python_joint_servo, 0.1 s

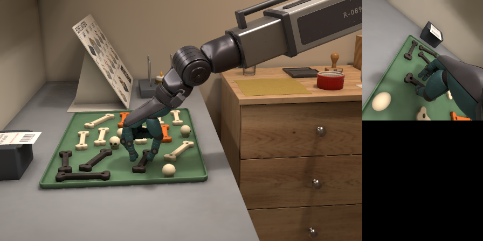R joints -38 74 80 -21 -41 37, 576 378 32, 0 2 -100, 97 24 0, 21, tips 15 30 122, 24 66 123, 6 65 123, -8 31 78, -19 33 70. Torso joints 709. Base. Camera 110 1231 431, 38 -87 -31, -92 -39 -2
arm.servo_j([-0.667, 1.285, 0.080, -0.372, -0.711, 0.642])
arm.gripper.move(0.021)
arm.move_thumb(0.015, 0.030, 0.122)
arm.move_index(0.024, 0.066, 0.123)
arm.move_middle(0.006, 0.065, 0.123)
arm.move_ring(-0.008, 0.031, 0.078)
arm.move_little(-0.019, 0.033, 0.070)
torso.move(0.709)
base.move(0.000, 0.000, 0.000)

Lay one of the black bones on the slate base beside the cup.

arm.servo_j([-0.665, 1.267, 0.083, -0.379, -0.694, 0.650])
arm.move_index(0.024, 0.065, 0.123)
arm.move_middle(0.006, 0.066, 0.123)
arm.move_little(-0.018, 0.033, 0.071)
